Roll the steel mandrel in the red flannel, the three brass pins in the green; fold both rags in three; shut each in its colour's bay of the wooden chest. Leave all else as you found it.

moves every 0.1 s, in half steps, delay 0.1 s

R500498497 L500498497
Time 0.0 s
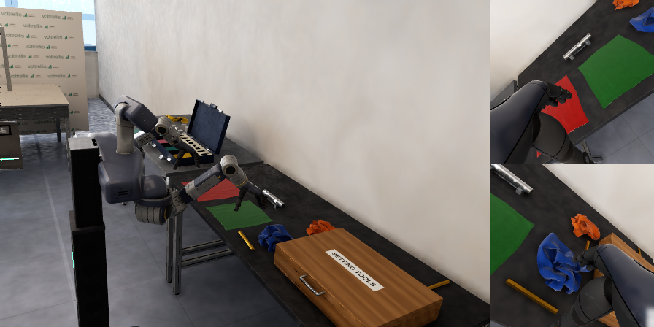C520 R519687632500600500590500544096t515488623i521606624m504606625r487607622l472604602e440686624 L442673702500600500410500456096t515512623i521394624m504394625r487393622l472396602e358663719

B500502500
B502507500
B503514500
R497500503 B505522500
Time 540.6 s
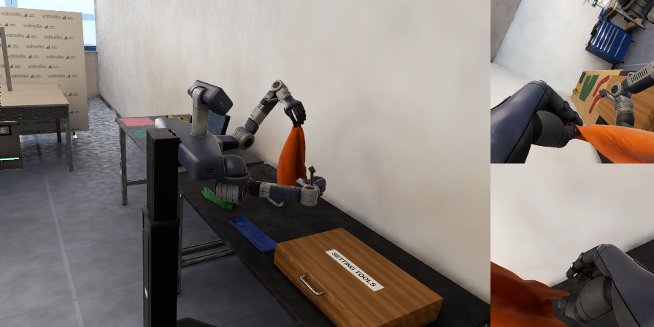C520 R589667673469517594595500531032t515523624i521571625m504570625r487571622l472573609e508669644 L567606687544581460503543590000t512461625i521452625m503451626r487453622l472451610e508637720

hold
R497500503
R495502509
R493504517
R491504522
R490504523e488492505
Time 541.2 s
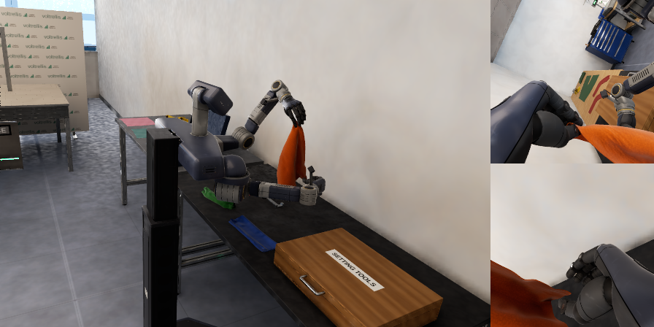C520 R588667676469517594595500531032t515523624i521571625m504570625r487571622l472573609e505669644 L567606687544581460503543590000t512461625i521452625m503451626r487453622l472451610e508637720

R490502520
R491502516499500499500
R494502510
R496500504
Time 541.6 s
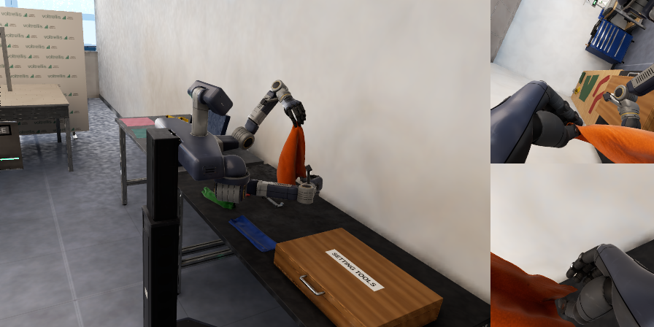C520 R586668681469518593595500531032t515523624i521571625m504570625r487571622l472573609e503668645 L567606687544581460503543590000t512461625i521452625m503451626r487453622l472451610e508637720

hold
hold
Rt500503500i500496500m500496500r500496500l500496500
Rt500504500i500495500m500495500r500495500l500495500
Ri500495500m500495500r500495500l500495500
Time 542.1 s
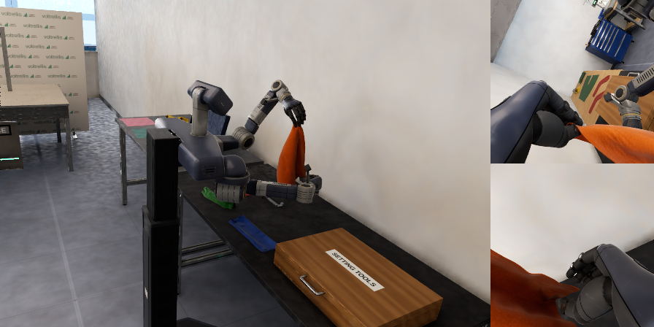C520 R586668682469518593595500531029t515525624i521569625m504569625r487569622l472571609e502668645 L567606687544581460503543590000t512461625i521452625m503451626r487453622l472451610e508637720

Rt500503500i500495500m500495500r500495500l500495500
Rt500503500i500495500m500495500r500495500l500495500
Rt500503500i500495500m500495500r500495500l500495500
Rt500504500i500495500m500495500r500495500l500495500
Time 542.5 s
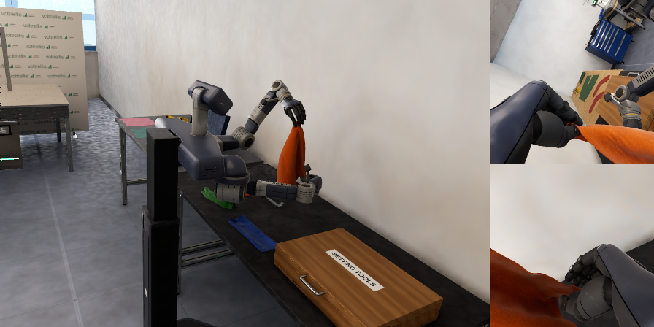C520 R586668681469518593595500531019t515529624i521562625m504562625r487563622l472565609e502668645 L567606687544581460503543590000t512461625i521452625m503451626r487453622l472451610e508637720

Rt500504500i500495500m500495500r500495500l500495500
Rt500504500i500495500m500495500r500495500l500495500
Rt500504500i500494500m500495500r500494500l500495500
Rt499504500i500494500m500495500r500494500l500495500
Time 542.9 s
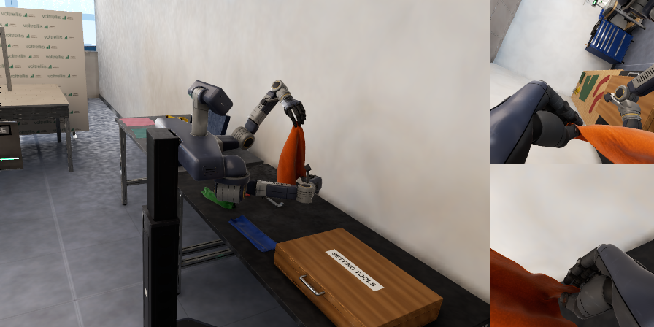C520 R586668681469518593595500531009t516533624i521557626m504556625r487557622l472559609e502668645 L567606687544581460503543590000t512461625i521452625m503451626r487453622l472451610e508637720

Rt499504500i500494500m500495500r500495500l500495500
Rt500504500
Rt500504500i500494498m500495499r500495500l501495500
Rt500505500m500495500l501495500
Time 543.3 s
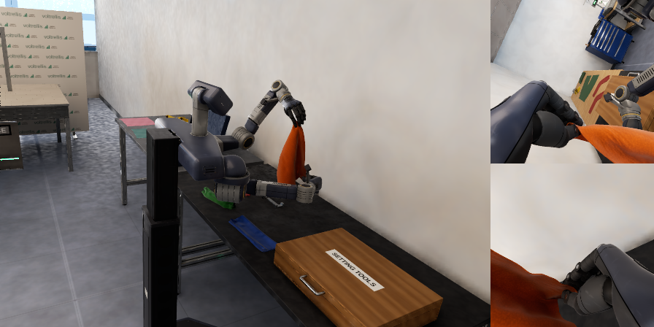C520 R586668681469518593595500531000t515536625i521551626m504552626r487551622l472553609e502668645 L567606687544581460503543590000t512460625i521452625m503451626r487453622l472451610e508637720

Rt500506500
Rt501510497i499495498m500497498
Rt502518493i498490496m500496497
Rt503524490i498486494m501494496
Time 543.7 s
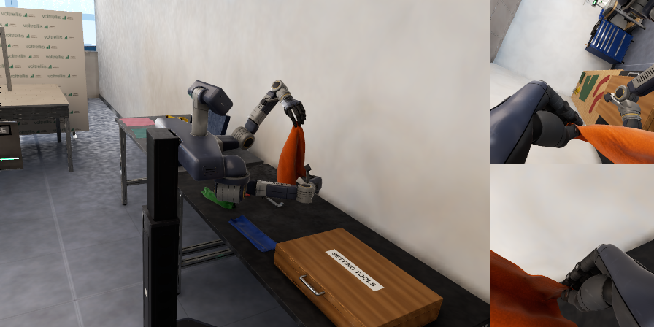C520 R586668681469518593595500531000t515537625i521550625m504548626r487547622l473549609e502668645 L567606687544581460503543590000t512461625i521452625m503451626r487453622l472451610e508637720

hold
hold
hold
Rt502522491
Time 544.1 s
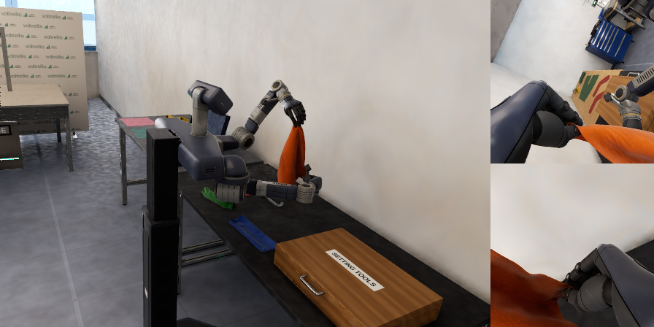C520 R586668681469518593595500531000t515539625i522551626m505548625r487547622l473549609e502668645 L567606687544581460503543590000t512460625i521452625m503451626r487453622l472451610e508637720

hold
hold
hold
hold
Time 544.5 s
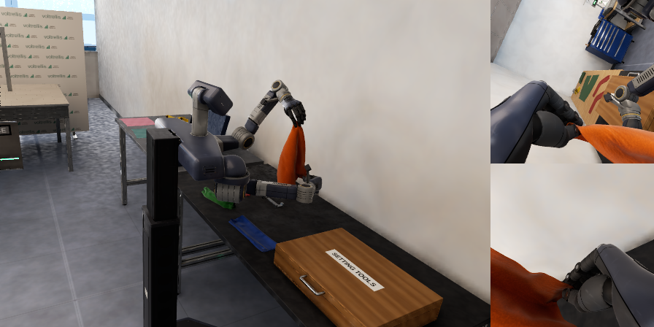C520 R586668681469518593595500531000t515539625i522550626m505548625r487547622l473549609e502668645 L567606687544581460503543590000t512461625i521452625m503451626r487453622l472451610e508637720

hold
hold
hold
hold
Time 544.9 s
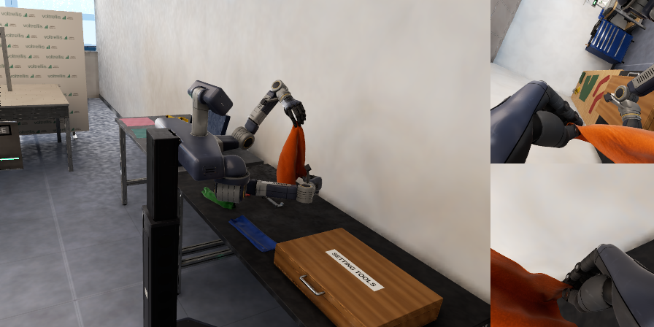C520 R586668681469518593595500531000t515539625i522550626m505548625r487547622l473549609e502668645 L567606687544581460503543590000t512460625i521452625m503451626r487453622l472451610e508637720

hold
hold
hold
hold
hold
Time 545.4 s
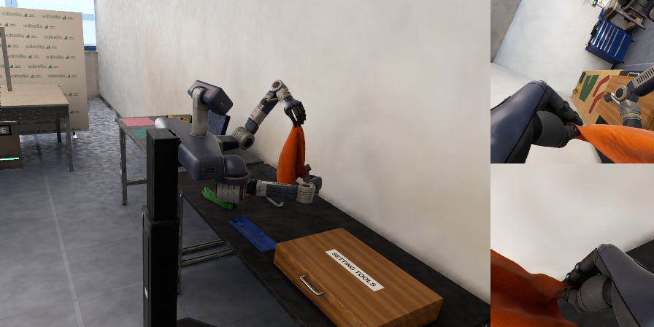C520 R586668681469518593595500531000t515539625i522550626m505548625r487547622l473549609e502668645 L567606687544581460503543590000t512460625i521452625m503451626r487453622l472451610e508637720

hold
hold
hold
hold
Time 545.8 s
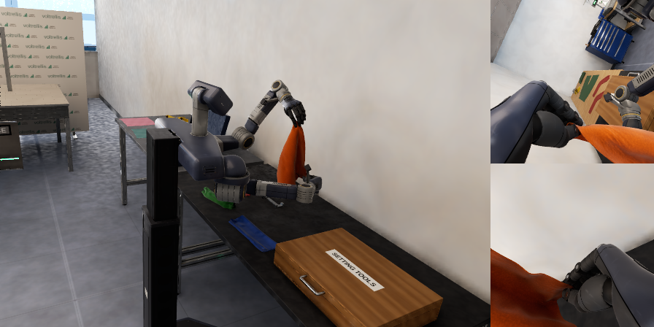C520 R586668681469518593595500531000t515539625i522550626m505548625r487547622l473549609e502668645 L567606687544581460503543590000t512461625i521452625m503451626r487453622l472451610e508637720

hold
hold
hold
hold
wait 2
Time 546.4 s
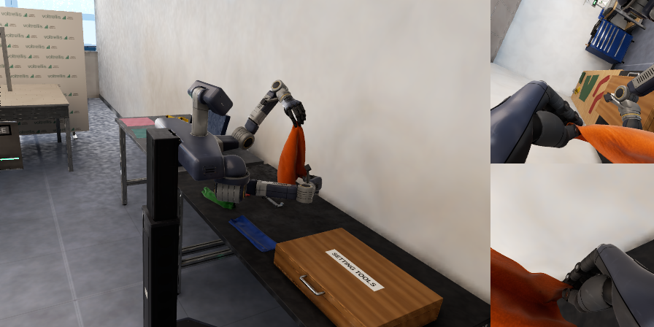C520 R586668681469518593595500531000t515539625i522550626m505548625r487547622l473549609e502668645 L567606687544581460503543590000t512460625i521452625m503451626r487453622l472451610e508637720

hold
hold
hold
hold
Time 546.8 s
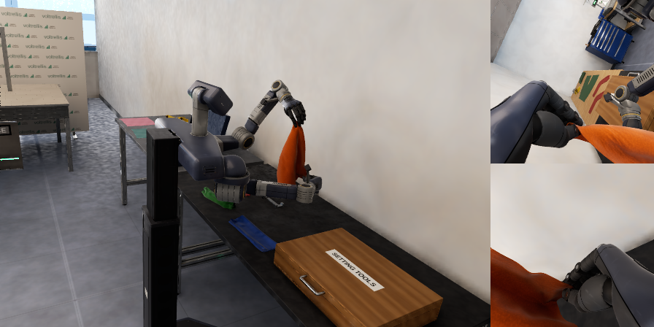C520 R586668681469518593595500531000t515539625i522550626m505548625r487547622l473549609e502668645 L567606687544581460503543590000t512460625i521452625m503451626r487453622l472451610e508637720

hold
R504498496497500497500 L501502501
R511498491493500493500 L504506504501496501500
R518496486487500488500 L508510509503494503500
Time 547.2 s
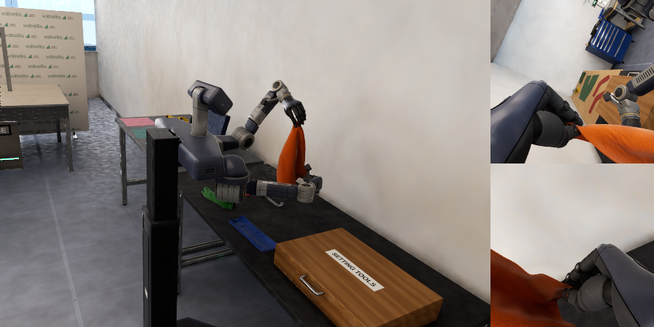C520 R587668681470521593595499531000t515539625i522550626m505548625r487547622l473549609e504668644 L568607688544581461501543590000t512460625i521452625m503451626r487453622l472451610e507637720

R522494485484502485500 L509512514503494503500
R523494483482502484500 L511514515501492501500
R523494480482500484500 L512516516501492501500
R523494480482500484500 L512516516503492503500
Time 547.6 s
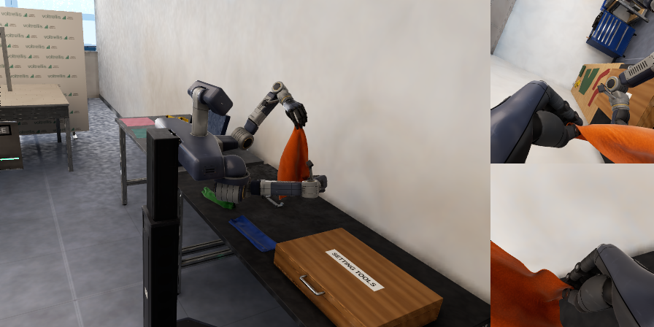C520 R592668678474537589595492531000t515539625i522550626m505548625r487547622l473549609e509670643 L571611692545582465496541591000t512460625i521452625m503451626r487453622l472451610e506638721

R524494482482502484500 L512516516502492504500
R522494482482502484500 L512518516503492503500
R522492482483502483500 L511518518503492503500
R523490480483502483500 L511520518501492501500
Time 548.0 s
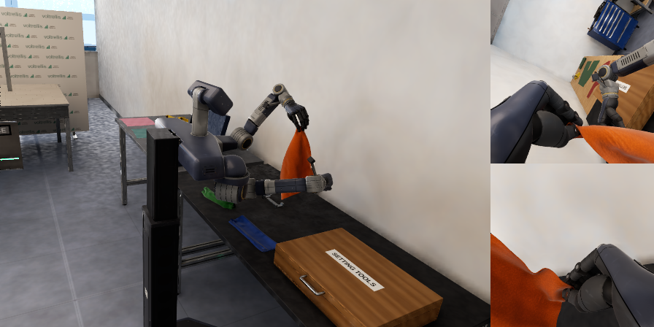C520 R598668674480552583593484532000t515539625i522550626m505548625r487547622l473549609e514671642 L574615697544584469489540591000t512460625i521452625m503451626r487453622l472451610e506639722

R521490479482500484500e525494496 L510522519501492501500
R521488479484500485500 L511522521503492503500
R523486480484502485500 L512522519502492504500
R523486480482502484500 L512522519501492501500
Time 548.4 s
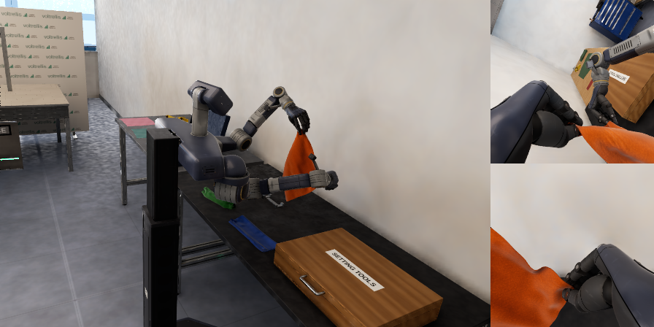C520 R604666670488564575591478534000t515539625i522550626m505548625r487547622l473549609e519670641 L577620702544585472483538591000t513460625i521452625m503451626r487453622l472451610e505641723

R520486480482502484500 L512524519501490501500
R519486482482502484500 L512526516503492503500
R517486483482500484500 L514526515503492503500
R519484485482500484500 L516526515503492503500e495504503
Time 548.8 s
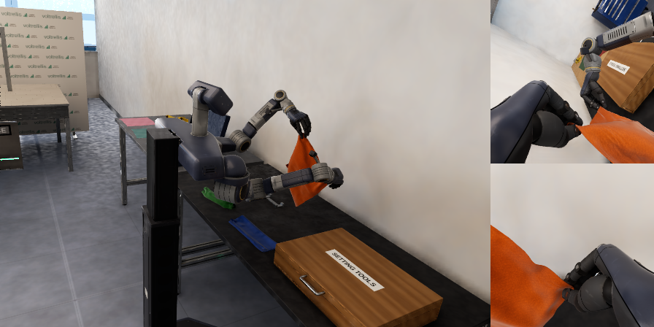C520 R609663666497576565589472537000t515539625i522550626m505548625r487547622l473549609e523670639 L580626707545586476476537590000t513460625i521452625m503451626r487453622l472451610e504643724

R519482485482502484500 L516528515502492504500e495504503
R516480485482502484500 L515530513500492503500
R515480486482502484500 L516530512501492501500
R515480489482502484500 L518530513503492503500
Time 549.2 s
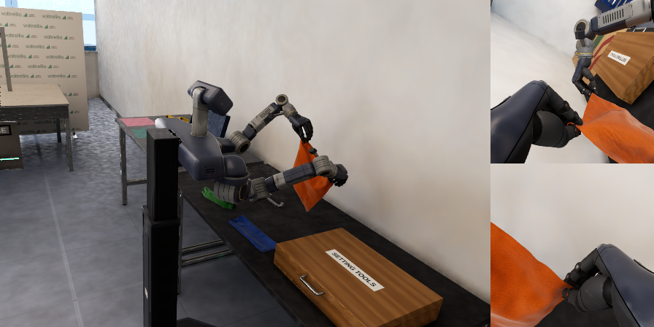C520 R613660662507584554585467540000t515539625i522550626m505548625r487547622l473549609e527669638 L584633710544588480470535589000t513460625i521452625m503451626r487453622l472451610e503645725

R515482489482500484500 L518530510503492503500
R516482491482500484500 L517530507503492503500
R515484492482502484500e507496498 L519528506501492501500
R514486494482502484500e506494500 L519528506501492501500
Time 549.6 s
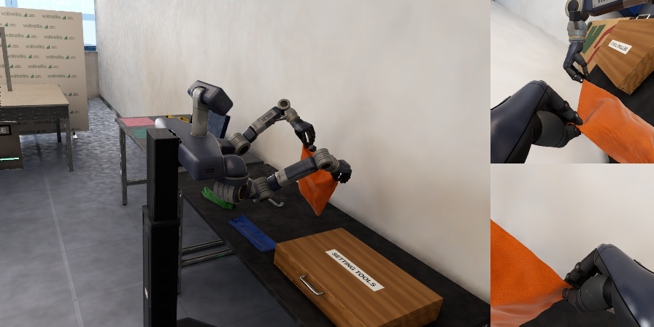C520 R618657660518589542582463544000t515539624i522550626m505548625r487547622l473549609e529668637 L589640713543589484464533587000t513460625i521452625m503451626r487453622l472451610e503647724

R512484495482500484500 L520528507503492503500
R512484495483500483500 L520526505503492503500
R512486495483502483500 L520524505503490503500
R512488495484502485500 L519526503501492501500
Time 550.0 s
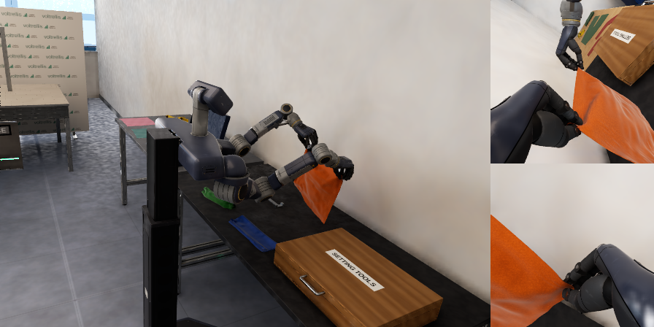C520 R621654660529591529577459549000t515539624i522551626m505548625r487547622l473549609e530668636 L594646715542590488458531585000t513460625i521452625m503451626r487453622l472451610e504649723

R513488498484500485500 L519524503501492501500
R510490498487500488500 L516520501501492501500
R505492497490502491500 L511514499501496501500
L504506498501498501500
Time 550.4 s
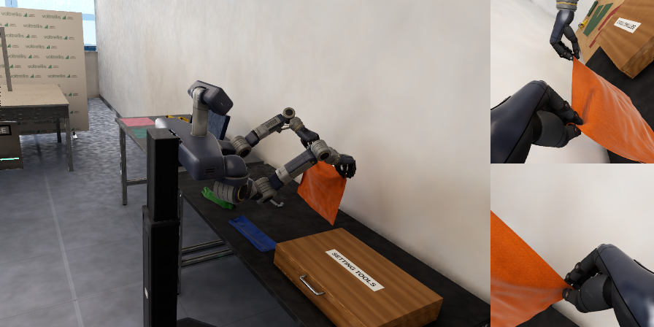C520 R624652659538591519574458553000t515539624i522551626m505548625r487547622l473549609e531669635 L598651716541591491453530583000t513460625i521452625m503451626r487453622l472451610e505650722

R500498497499500499500
hold
hold
hold
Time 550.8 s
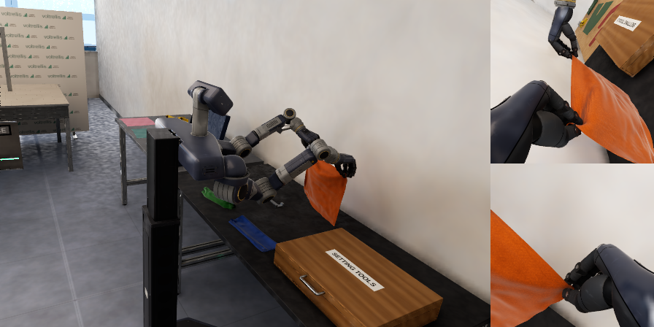C520 R624652659538591518573458554000t515539624i522551626m505548625r487547622l473549609e532669635 L598651716541591491453529583000t513460625i521452625m503451626r487453622l472451610e505650722

hold
hold
hold
hold
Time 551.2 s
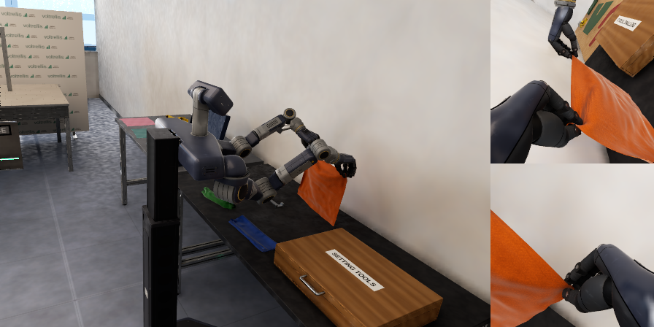C520 R624652659538591518573458554000t515539624i522551626m505548625r487547622l473549609e532669635 L598651716541591491453530583000t513460625i521452625m503451626r487453622l472451610e505650722

hold
hold
hold
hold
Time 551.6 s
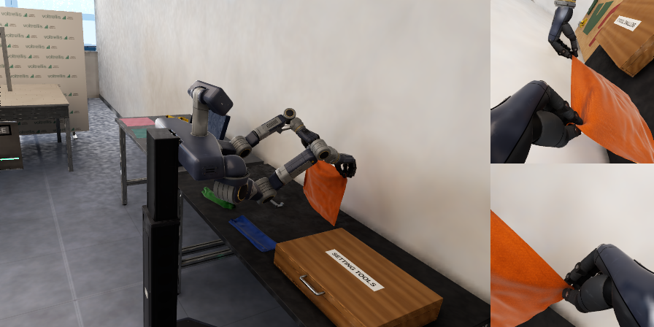C520 R624652659538591518573458553000t515539624i522551626m505548625r487547622l473549609e532669635 L598651716541591491453530583000t513460625i521452625m503451626r487453622l472451610e505650722

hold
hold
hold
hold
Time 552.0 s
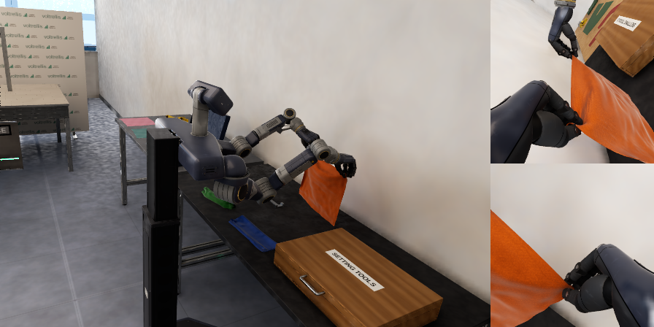C520 R624652659538591518573458553000t515539624i522551626m505548625r487547622l473549609e532669635 L598651716541591491453530583000t513460625i521452625m503451626r487453622l472451610e505650722

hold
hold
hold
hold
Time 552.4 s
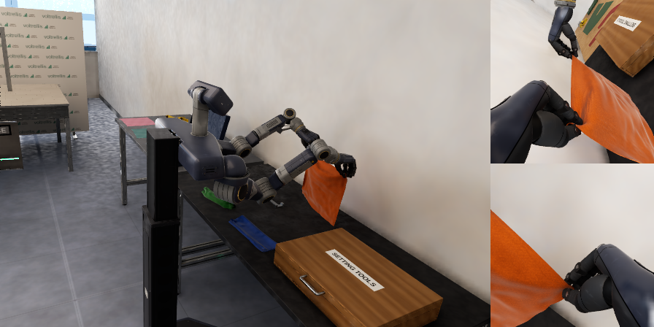C520 R624652659538591518573458553000t515539624i522551626m505548625r487547622l473549609e532669635 L598651716541591491453530583000t513460625i521452625m503451626r487453622l472451610e505650722

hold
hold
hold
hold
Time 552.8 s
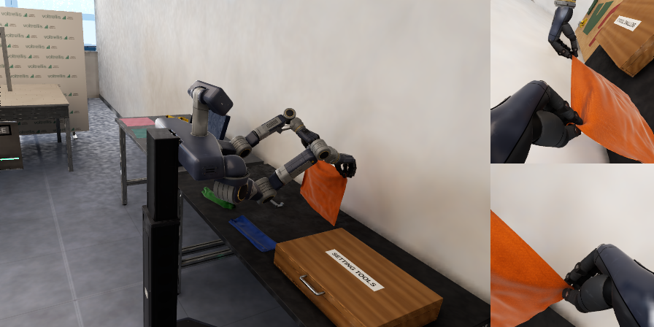C520 R624652659538591518573458553000t515539624i522551626m505548625r487547622l473549609e532669635 L598651716541591491453530583000t513460625i521452625m503451626r487453622l472451610e505650722

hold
R507500504501500499500 L507500504501500496500
R519504509 L518504510504500493500
R526510513501500496500 L522510514505500488500
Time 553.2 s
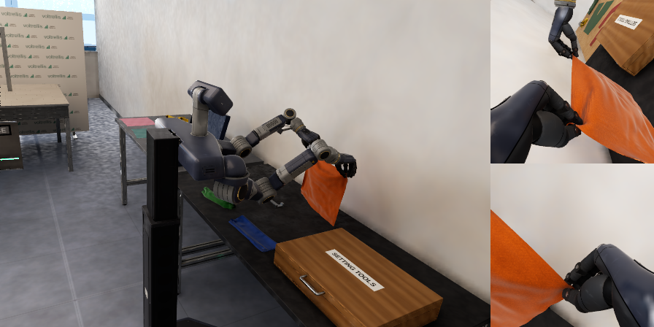C520 R626652661539590519573458553000t515539624i522551626m505548625r487547622l473549609e532668635 L600652718544590492454530584000t513460625i521452625m503451626r487453622l472451610e506649721

R528514514502500494500 L525516517508498485500
R522518511502500494500 L518522513508498485500
R512522505502500494500 L507524507506500484500
R500530500 L497528500505500488500
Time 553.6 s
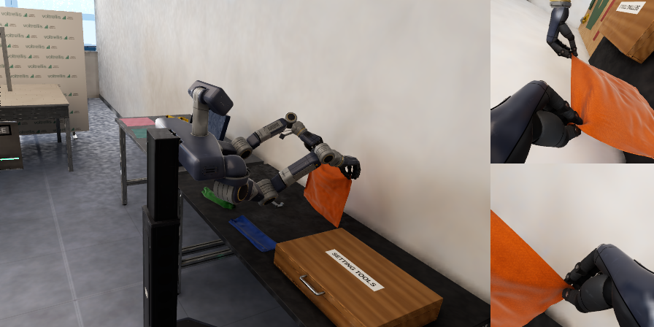C520 R632656663542588520571454553000t515539624i522551626m505548625r487547622l473549609e533671634 L605656721553584496457531585000t513460625i521452625m503451626r487453622l472451610e505653721

R491534495 L490534494504500493500
R485538490e481526497 L484538491502500494500e478544507
R481542488 L480540490
R478538489 L478538489
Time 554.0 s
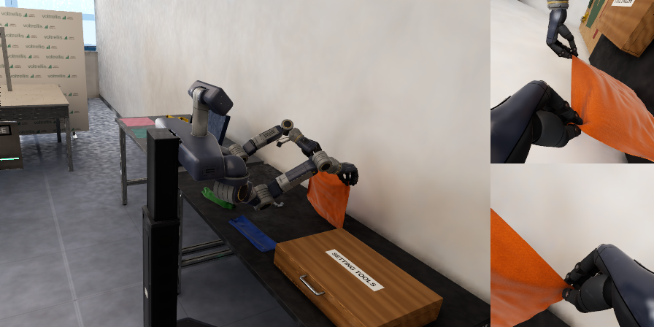C520 R629665662543588520571453553000t515539624i522551626m505548625r487547622l473549609e528677632 L602665720557582498458531585000t513460625i521452625m503451626r487453622l472451610e501664722

R477534487 L477536487499500501500
R475532486 L474532485499500504500
R472532483 L471530485499500504500
R471530482 L468528485499500504500
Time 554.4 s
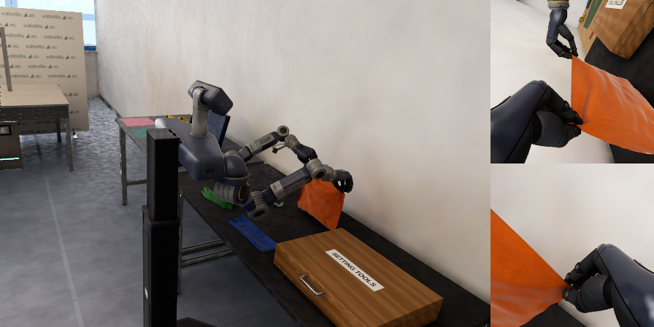C520 R624672660543588520571453552000t515539624i522551626m505548625r487547622l473549609e523685630 L597672717555583497458531585000t513460625i521452625m503451626r487453622l472451610e496672722

R469528483 L468528485499500504500
R468528482 L468528485497500503500
R468530482 L469528483497500503500
R469530483 L469528483499500504500
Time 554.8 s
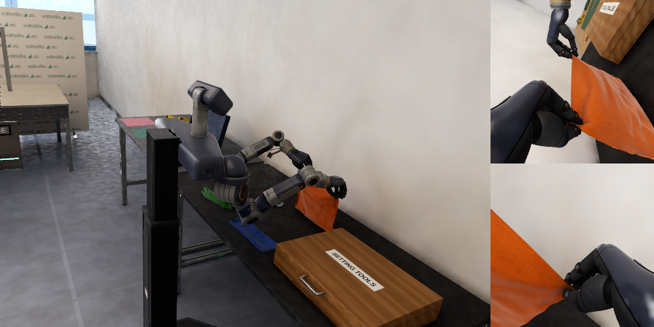C520 R617679657543588520571453553000t515539624i522551626m505548625r487547622l473549609e516692626 L590679714553585496457531585000t513460625i521452625m503451626r487453622l472451610e490680721

R471530485e471524485 L471528485
R471530485 L471530485500500503500
R471530485 L471530485
R469530483501500499500 L471528485497500503500
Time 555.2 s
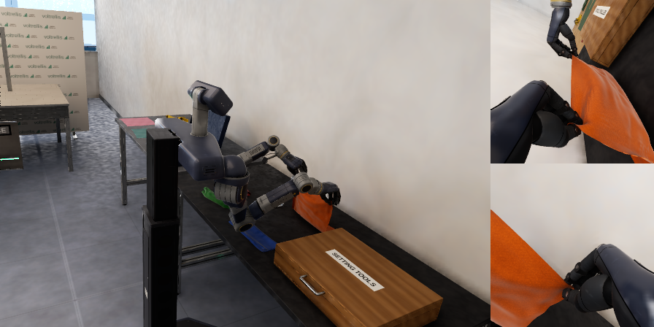C520 R611686654543588520571453553000t515539624i522551626m505548625r487547622l473549609e510698621 L584686711552586496456530585000t513460625i521452625m503451626r487453622l472451610e485687719

R471530482 L469528483
R471530485 L469530483
R471530485 L471530485500500503500
R471530485501500499500 L471528485e474518493
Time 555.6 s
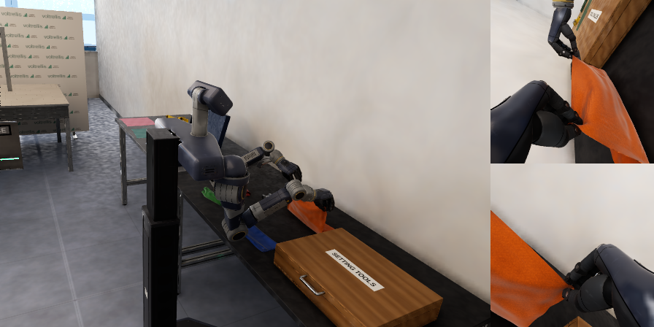C520 R604693651544587521571452552000t515539624i522551626m505548625r487547622l473549609e503705613 L577693708550586495456531584000t513460625i521452625m503451626r487453622l472451610e479693716

R469530483 L471528485499500501500
R469530483 L469528486499500501500
R469530483500500497500 L471528485500500503500
R471530485 L471528485500500503500
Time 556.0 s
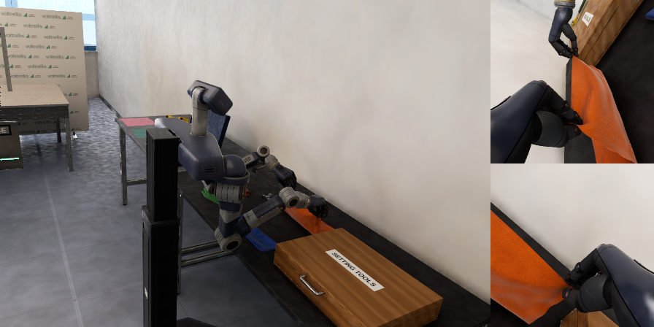C520 R598700648545587521570451552000t515539624i522551626m505548625r487547622l473549609e497711601 L571699705549587494455531584000t513460625i521452625m503451626r487453622l472451610e473698712

R471530485 L471530485
R469530483 L471530485497500503500
R469532483501498499500 L469530486
R471532485 L471530485499500504500
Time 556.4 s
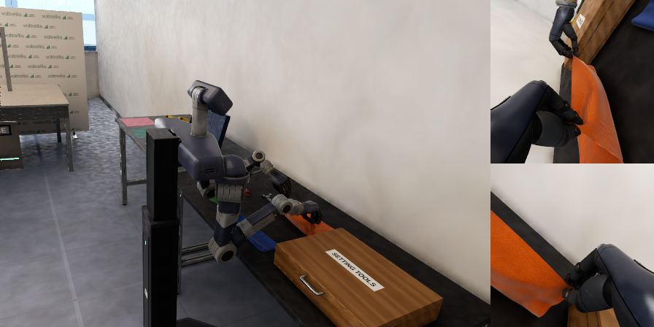C520 R591706645546586522569450552000t515539624i522551626m505548625r487547622l473549609e493715585 L564706702548588493455531584000t513460625i521452625m503451626r487453622l472451610e467704707

R471530485501500499500 L471530485
R471530485 L469530483500500503500
R468530485501500499500 L468528485499500504500
R466528484 L469526486
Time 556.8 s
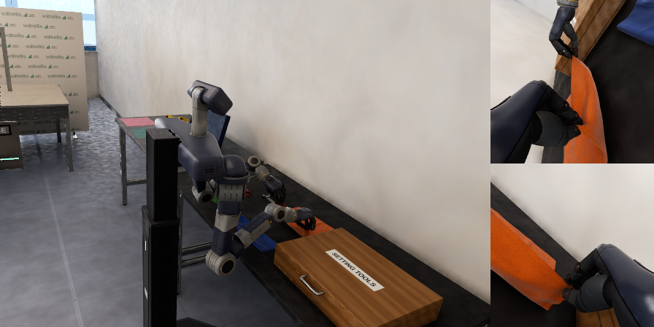C520 R585713642547585523569449551000t515539624i522551626m505548625r487547622l473549609e494714565 L558713699545589493454530583000t513460625i521452625m503451626r487453622l472451610e462708701

R466526484500500497500e515484420 L468526485499500501500
R466524484e512482430 L466522484499500504500
R466522484e504480442 L466518484
R465518482e497480449 L465518485
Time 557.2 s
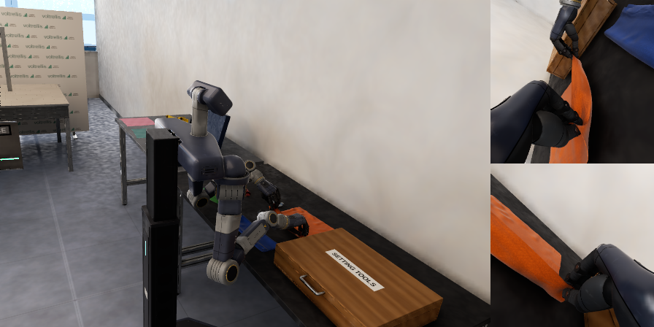C520 R578719638548585523568448551000t515539624i522551626m505548625r487547622l473549609e496710549 L551718695544590492453530583000t513460625i521452625m503451626r487453622l472451610e457711694

R461518481 L462518482499500501500
R461516481 L461514481497500503500
R462514482 L462512482499500504500
R468510485 L469510486
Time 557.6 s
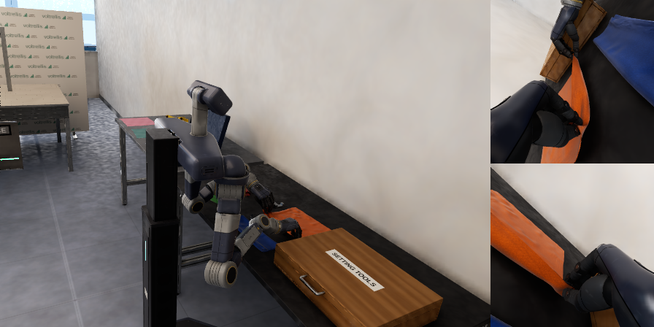C520 R570722634548585523568448551000t515539624i522551626m505548625r487547622l473549609e494706539 L543722691542590491453530583000t513460625i521452625m503451626r487453622l472451610e453714685

R475506489 L477506490
R487502494 L488502495499500501500
L496500499
hold
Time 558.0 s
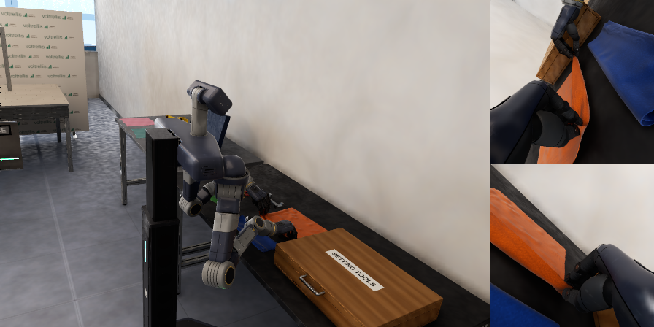C520 R567723633548585523568448551000t515539624i522551626m505548625r487547622l473549609e492704536 L540723690541591491452530583000t513460625i521452625m503451626r487453622l472451610e451714681

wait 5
L497500500
hold
hold
hold
R499500499
R501496499500500503500 L499498501
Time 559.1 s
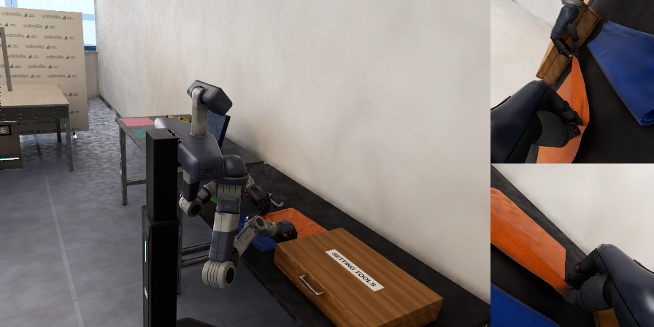C520 R567723633548585522568448551000t515539624i522551626m505548625r487547622l473549609e492704536 L540723690541591490452530583000t513460625i521452625m503451626r487453622l472451610e451714681

R504492501498500506500 L500496503497500503500
R509486505495498512500 L502494504496498504500
R513480509491498516500 L503494505495498506500
R515476510490496520500 L505494507493498507500
